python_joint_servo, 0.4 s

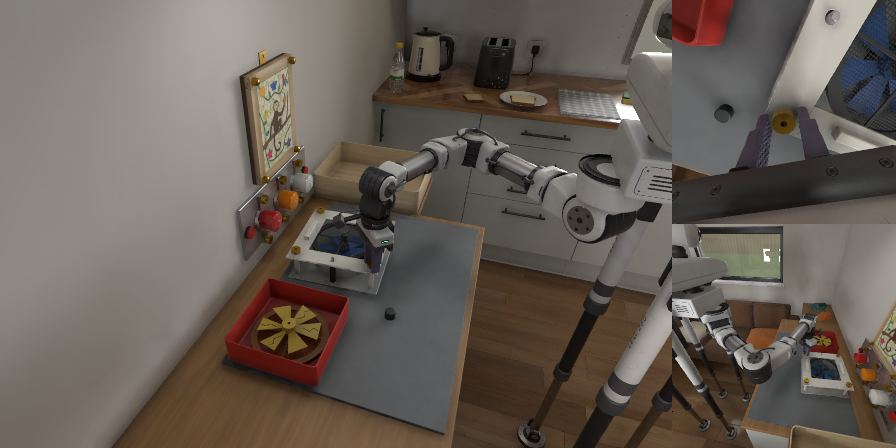R joints 44 91 -85 111 -88 94 -153, 696 95 99, 1 0 -100, 65 -76 1, 30. Torso joints 588. Base. Camera 487 916 798, 29 -77 -57, -94 -34 0
arm.servo_j([0.763, 1.587, -1.492, 1.940, -1.536, 1.636, -2.674])
arm.gripper.move(0.030)
torso.move(0.588)
base.move(0.000, 0.000, 0.000)

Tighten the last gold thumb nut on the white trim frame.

arm.servo_j([0.764, 1.588, -1.492, 1.940, -1.536, 1.636, -2.668])
arm.gripper.move(0.000)
